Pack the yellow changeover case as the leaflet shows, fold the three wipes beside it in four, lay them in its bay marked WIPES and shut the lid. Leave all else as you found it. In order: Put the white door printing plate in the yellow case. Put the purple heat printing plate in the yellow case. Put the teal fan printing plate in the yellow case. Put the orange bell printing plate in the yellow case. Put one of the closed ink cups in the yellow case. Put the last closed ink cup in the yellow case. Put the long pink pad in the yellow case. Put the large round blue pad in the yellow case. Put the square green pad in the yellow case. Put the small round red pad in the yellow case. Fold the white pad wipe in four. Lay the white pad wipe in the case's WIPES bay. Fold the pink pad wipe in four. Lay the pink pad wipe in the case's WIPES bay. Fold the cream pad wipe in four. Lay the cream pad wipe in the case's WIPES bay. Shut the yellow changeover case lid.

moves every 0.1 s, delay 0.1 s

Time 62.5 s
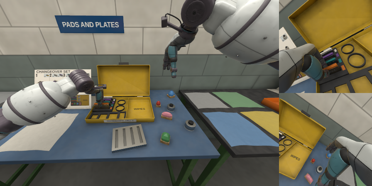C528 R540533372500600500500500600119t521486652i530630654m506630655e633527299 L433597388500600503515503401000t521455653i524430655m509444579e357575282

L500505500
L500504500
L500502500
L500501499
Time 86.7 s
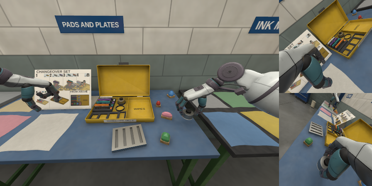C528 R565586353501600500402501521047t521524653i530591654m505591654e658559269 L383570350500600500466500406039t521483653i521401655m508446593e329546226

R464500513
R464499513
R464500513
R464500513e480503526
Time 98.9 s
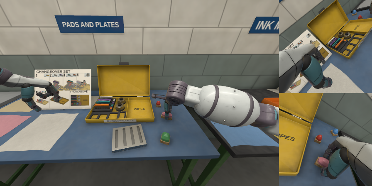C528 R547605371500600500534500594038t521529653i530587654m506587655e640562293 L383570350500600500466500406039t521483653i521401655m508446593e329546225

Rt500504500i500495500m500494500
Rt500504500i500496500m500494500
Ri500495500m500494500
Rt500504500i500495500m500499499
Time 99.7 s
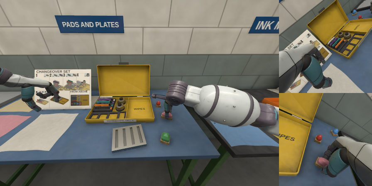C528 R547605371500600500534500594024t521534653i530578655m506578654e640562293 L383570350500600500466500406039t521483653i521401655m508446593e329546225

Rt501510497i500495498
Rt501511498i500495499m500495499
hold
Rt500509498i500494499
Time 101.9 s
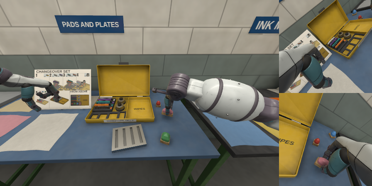C528 R547595371500600500534500594021t522536653i530578655m505577655e639557294 L383570350500600500466500406039t521483653i521401655m508446593e329546225

R493478500500494500500
R487485500500490500500e498492503
R481492500500486500500e498494503
R477496500500484500500
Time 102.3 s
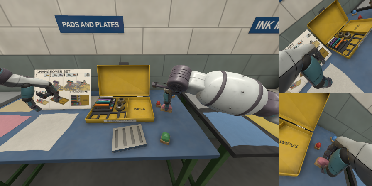C528 R542588371500600500521500598021t522536653i530578655m505577655e638554295 L383570350500600500466500406039t521483653i521401655m508446593e329546225

R476500500500483500500
R476500500500482500500
R476500499500482501500
R476500499500482501500
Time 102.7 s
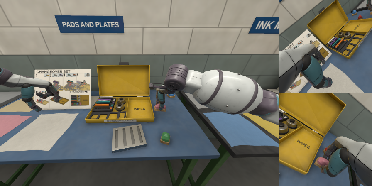C528 R531588371501600500495500600021t522536653i530578655m505577655e636555298 L383570350500600500466500406039t521483653i521401655m508446593e329546225

R476500500500482501500e495500505
R476500500500481501500e495499505
R476499500500482501500e493501506
R476500500500482501500e493502506
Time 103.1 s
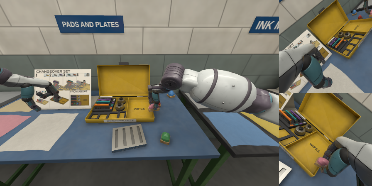C528 R522588370501600500471500596021t522536653i530578655m505577655e634554300 L383570350500600500466500406039t521483653i521401655m508446593e329546225

R476500500500482501500i499495498m501495497
R476500500500482501500
R476500500500482501500
R476500500500482500500
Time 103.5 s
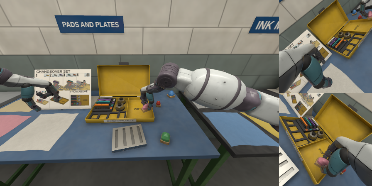C528 R512588370500600500447500585021t522536653i529577654m506576654e630555303 L383570350500600500466500406039t521483653i521401655m508446593e329546225

R476500500500482500500
R476499500500482501500
R476500499500482501500e486501510
R476500499500482501500e484500511
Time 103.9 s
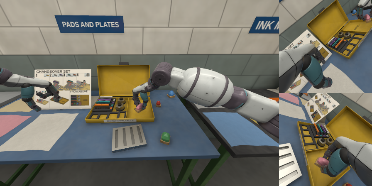C528 R502588370500600500426500568021t522536653i529577654m506576654e624557307 L383570350500600500466500406039t521483653i521401655m508446593e329546225

R476500500500482500500
R476500500500482500500
R476500500500483500500
R476500500500483501500
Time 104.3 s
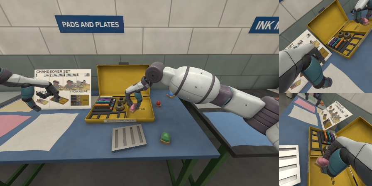C528 R490588370501600500410501543021t522536653i529577654m506576654e614558314 L383570350500600500466500406039t521483653i521401655m508446593e329546225

R476500500500482501500
R476500500500482500500
R475500499500482500500e473500513
R476501499500483500500
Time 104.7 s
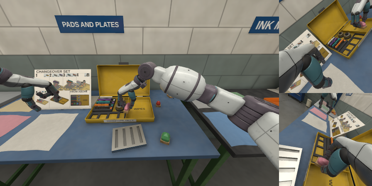C528 R480588370500600500401500517021t522536653i529577654m506576654e603559319 L383570350500600500466500406039t521483653i521401655m508446593e329546225

R478504500500484500500
R482509500500487500500
R489516500500492500500
R495522500500496500500
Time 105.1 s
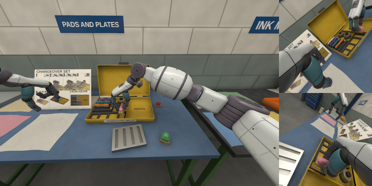C528 R473590370500600500400500499021t522536653i529577654m506576654e595561322 L383570350500600500466500406039t521483653i521401655m508446593e329546226

R499521500
R500515500
hold
R500502499
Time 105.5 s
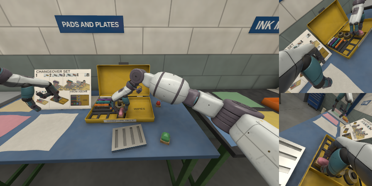C528 R472598370500600500400500497021t522536653i529577654m506576654e593566322 L383570350500600500466500406039t521483653i521401655m508446593e329546225

hold
R500500500
hold
R499500500500500499500
R499500500500499498500e498493502
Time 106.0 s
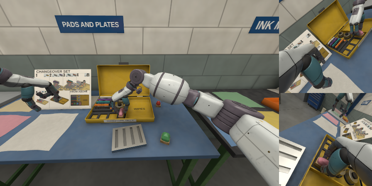C528 R472598370500600500400500497021t522536653i529577654m506576654e593566322 L383570350500600500466500406039t521483653i521401655m508446593e329546225

R498501500501499497500
R498502500501499496500
R497502500500499495500
R498501501500499495500
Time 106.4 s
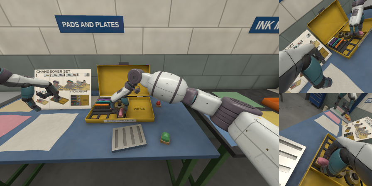C528 R471599370505600501400505495021t522536653i529577654m506576654e592564323 L383570350500600500466500406039t521483653i521401655m508446593e329546225

R498501501501499496500
R497502500501499496500t499510497i501496499
R498501500501499496500
R499501500
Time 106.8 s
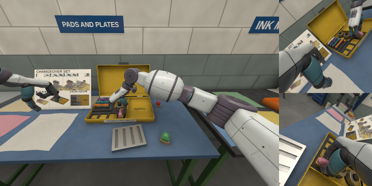C528 R470600370511599502401511494021t522536653i530577654m506576654e588561324 L383570350500600500466500406039t521483653i521401655m508446593e329546225

R499500500500500499500
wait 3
R500500500
R501501500
R501502500
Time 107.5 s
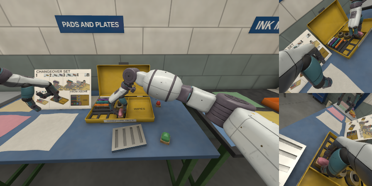C528 R470600370513599502401513494021t521536653i530577654m506577654e587560325 L383570350500600500466500406039t521483653i521401655m508446593e329546225

R501502499
R500502499
R500503500
R500503500
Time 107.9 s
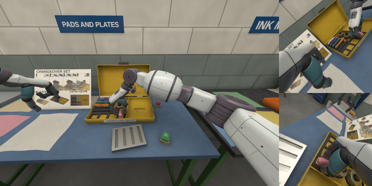C528 R471601370513599502401513494021t521536653i530577654m506577654e587561325 L383570350500600500466500406039t521483653i521401655m508446593e329546225

R500503500
hold
R500501500
hold
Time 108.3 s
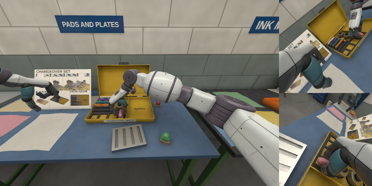C528 R471602370513599502401513494021t521536653i530577654m506577654e587562324 L383570350500600500466500406039t521483653i521401655m508446593e329546225

hold
R500501500t500505499i500498499m500497499
Rt501500500i500500501m500499500
R500501500t500499500i500501500m500501500
Ri500501500
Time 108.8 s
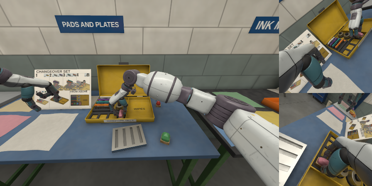C528 R471602370513599502401513494023t522534653i530578655m506577655e587562324 L383570350500600500466500406039t521483653i521401655m508446593e329546225

R499500500t499500500m500501500
Rt500499500i500502500m500502500
R500498500t500497500i500503500m500504500
R500497500i500503500m500503500
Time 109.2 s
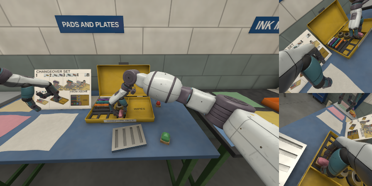C528 R470602370513599502401513494026t521533653i530580654m506579655e587562325 L383570350500600500466500406039t521483653i521401655m508446593e329546225

R500494500
R500493500t500498500
R500495500t500500499
R500498500t500501500i500501500m500502500
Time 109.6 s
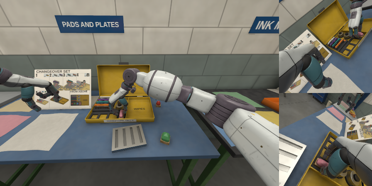C528 R471600370513599502401513494031t521530653i531582654m506581655e587561325 L383570350500600500466500406039t521483653i521401655m508446593e329546225

Rt500502500
Ri499501500m500502500
R500499500t500499500i499503500m500503500
R500494500t500495500i500506500m500506500
R500487500t500491500i500509500m500509500
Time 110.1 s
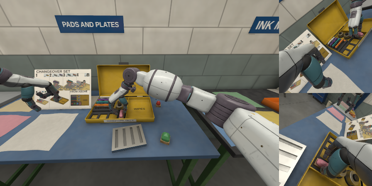C528 R471599370513599502401513494035t521531653i530585654m506586655e587560325 L383570350500600500466500406039t521483653i521401655m508446593e329546225

R501479500t500489500i500511500m500511500e499487502
R504474501t500489500i500511500m500511500e502484501
R511475505500502500500t500490500i500510500m500510500e508485499
R518479508500503501500m500506500
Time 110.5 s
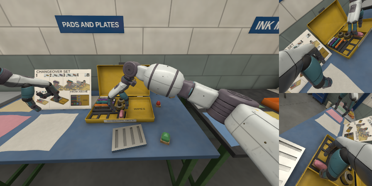C528 R473589371513599502401513495061t521518653i530599654m506599655e588555325 L383570350500600500466500406039t521483653i521401655m508446593e330546226

R527487512500505502500
R534493515500506502500
R538497517500506502500
R538498517500506502500e527500489
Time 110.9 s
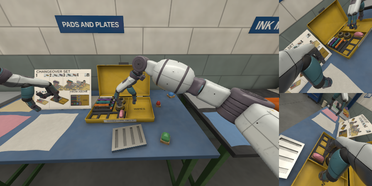C528 R484585376510599501401510502067t521515653i530602654m506602655e595554323 L383570350500600500466501406039t521483653i521401655m508446593e329546225

R537498517500507501500
R537497517500507501500
R538498517500506502500
R538498517500506502500
